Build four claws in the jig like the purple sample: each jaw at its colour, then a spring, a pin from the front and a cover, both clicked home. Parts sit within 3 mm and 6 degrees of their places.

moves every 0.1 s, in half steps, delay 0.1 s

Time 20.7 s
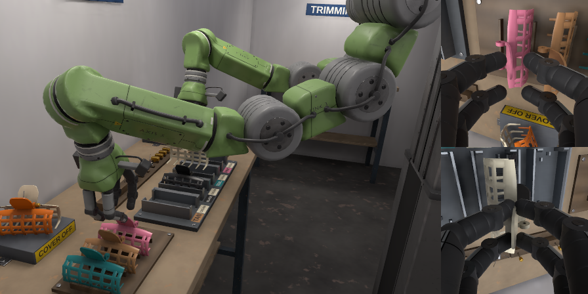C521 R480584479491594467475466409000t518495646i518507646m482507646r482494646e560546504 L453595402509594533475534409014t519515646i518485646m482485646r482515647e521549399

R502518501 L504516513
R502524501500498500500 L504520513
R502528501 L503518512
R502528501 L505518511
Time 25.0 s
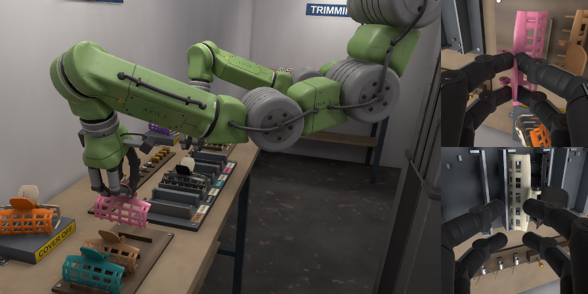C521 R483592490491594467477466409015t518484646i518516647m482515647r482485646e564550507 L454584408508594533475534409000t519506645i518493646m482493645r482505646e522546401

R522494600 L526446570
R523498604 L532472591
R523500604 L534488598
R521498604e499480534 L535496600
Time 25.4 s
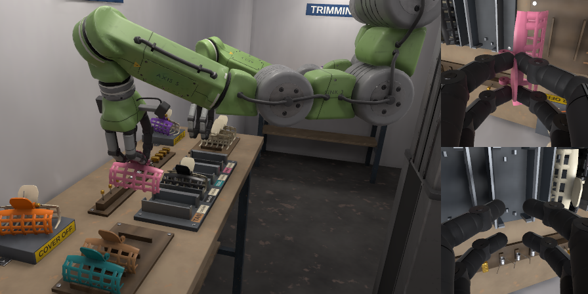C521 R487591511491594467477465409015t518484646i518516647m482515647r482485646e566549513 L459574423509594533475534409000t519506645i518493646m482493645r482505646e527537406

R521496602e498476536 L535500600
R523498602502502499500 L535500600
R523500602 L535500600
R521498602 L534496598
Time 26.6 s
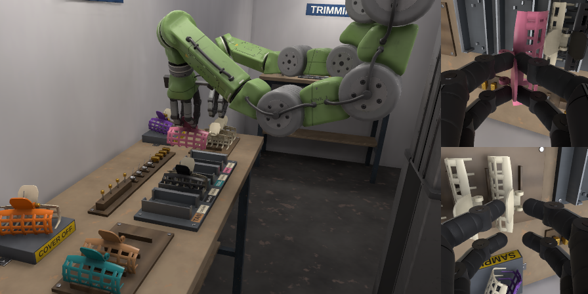C521 R500593574491594467475465409015t518484646i518516647m482515647r482485646e562537541 L480574488509594532475534409000t519506645i518493646m482493645r482505646e535550432

R503510503500500500500 L535496594
L535498592
L533502593
L529516579
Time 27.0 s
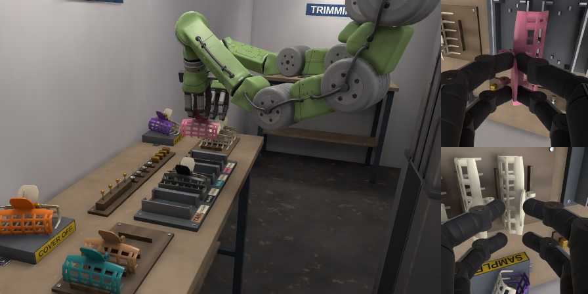C521 R500595576491594467475465409015t518484646i518516647m482515647r482485646e562538543 L488575509509594532475534409000t519506645i518493646m482493645r482505646e534551442

L520534555
L510550528
L505560509
L501558498
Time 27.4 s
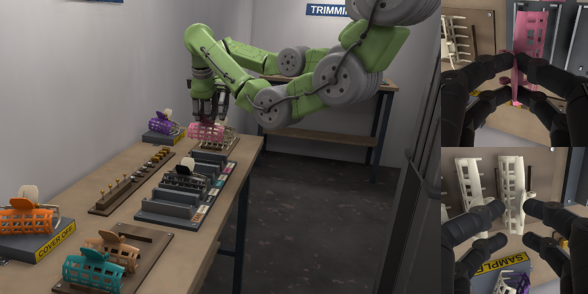C521 R500595576491594467475465409015t518484646i518516647m482515647r482485646e562538543 L491583520509594532475534409000t519506645i518493646m482493645r482505646e535553449

R501498496 L500550494
L500534494
L501514496
L501502498
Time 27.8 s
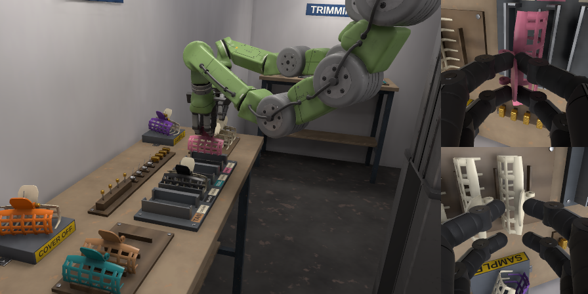C521 R500595576491594467475466409015t518484646i518516647m482515647r482485646e562538543 L491592520509594533475534409000t519506645i518493646m482493645r482505646e537556447

hold
hold
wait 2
R500496494 L500498494
hold
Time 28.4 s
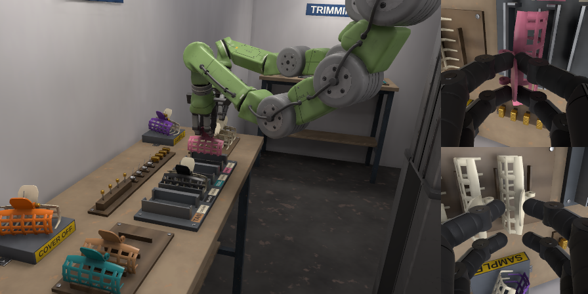C521 R500595576491594467475465409015t518484646i518516647m482515647r482485646e562538543 L491592520509594533475534409000t519506645i518493646m482493645r482505646e537557447

L500500494
hold
hold
R502508491e499516496 L501508498e498514501
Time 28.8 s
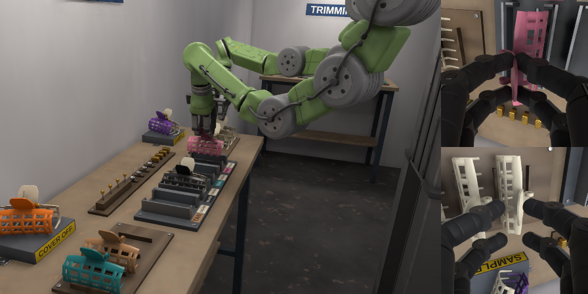C521 R500595575491594467475465409015t518484646i518516647m482515647r482485646e562538542 L491593519509594533475534409000t519506645i518493646m482493645r482505646e537557446

R500518485e500520492 L501518496
R497522482502500499500 L500522494500498500500
R496518485 L501516496
R500518485 L503516495
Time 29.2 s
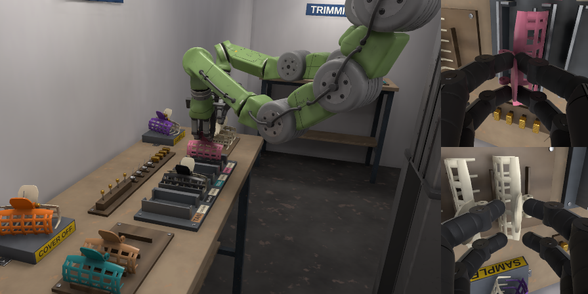C521 R499599573491594467475466409015t518484646i518516647m482515647r482485646e562541541 L491597519509594533476534409000t519506645i518493646m482493645r482505646e538560446

R501516487 L503514497
R501516487 L501514498
R499516488 L501514498
R499510490 L501512496
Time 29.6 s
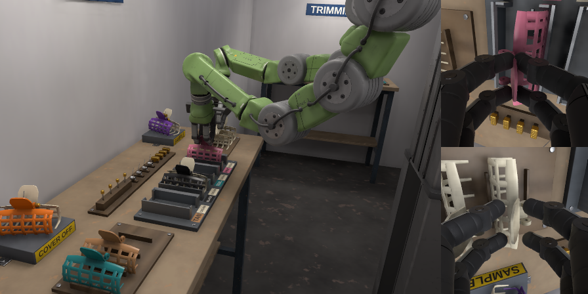C521 R499603571491594467475466409015t518484646i518516647m482515647r482485646e562543540 L491600519509594533476534409000t519506645i518493646m482493645r482505646e538561445

L501510496
L500510494
L502508493
hold
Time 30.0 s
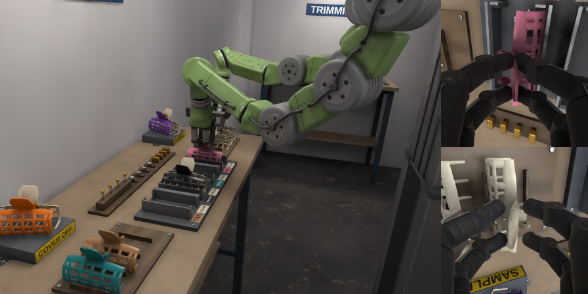C521 R498604570491594467475466409015t518484646i518516647m482515647r482485646e562544539 L491602519509594533476534409000t519506645i518493646m482493645r482505646e539561445

L501500496i500523487r500479488
hold
hold
Rt500502500i500497500m500497500r500502500 Lt500489495i500517491m500517492r500484492
Rt500504500i500494500m500495500r500505500 Lt500496499i500506498m500506498r500494498
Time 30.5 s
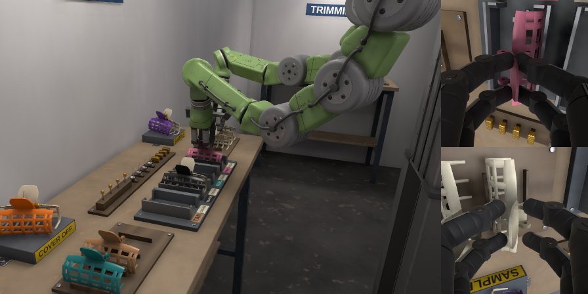C521 R498604570491594467475466409015t518484646i518516647m482515647r482485646e562544539 L491603518509594533476534409000t519506645i518493646m482493645r482505646e539562444

Rt500504500m500495500 Lt500501500i500499500m500499500r500501500
Rt500504500i500494500m500494500r500505500 Li500499500m500499500
Rt500504500i500494500m500494500r500505500 Lt500501499i500498499m500498499r500501499
Rt500504500i500494500m500494500r500505500 Lt500502499i500498499m500498499r500502499
